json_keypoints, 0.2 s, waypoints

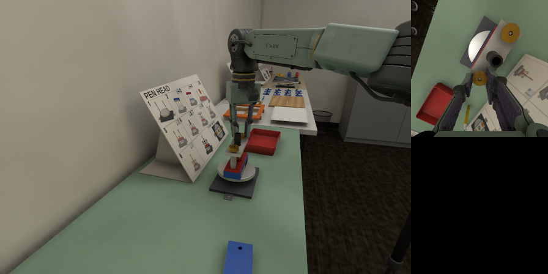R 718 -98 940, 0 0 -100, 96 28 0, 25. Camera 761 541 1186, 9 -92 -38, -100 -9 -2
{"arm": {"points": [717.9, -97.9, 1060.0, 696.5, -103.9, 940.0, 739.8, -91.2, 940.1]}}

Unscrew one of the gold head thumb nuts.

{"arm": {"points": [717.2, -97.4, 1060.0, 692.7, -103.7, 939.9, 742.0, -89.8, 940.1]}}
